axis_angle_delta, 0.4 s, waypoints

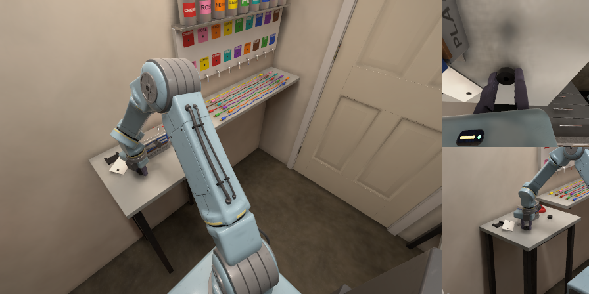R 565 -4 19, 0 0 -100, -94 -33 1, 28. Base. Camera -1 127 635, 52 -50 -69, -70 -72 0

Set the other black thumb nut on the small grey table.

position: 0.0 0.0 -0.5; rotation: -0.01 -0.58 0.82 0.2; gripper: 0.0
base: 0.0 0.0 0.0
